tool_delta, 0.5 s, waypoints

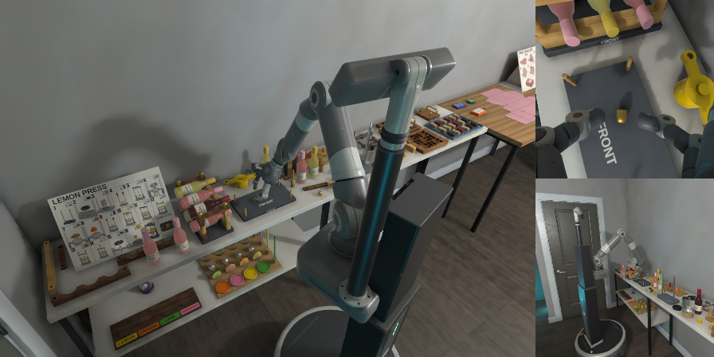R -72 1035 1216, -53 85 -1, -15 -8 99, 42, tips 0 -39 164, 30 123 159, 0 26 160, -30 125 157. Base. Camera 1906, -1 62 79, 100 1 0

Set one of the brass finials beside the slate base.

R500500500500500500492t500504496i500501499m500496498r500498502
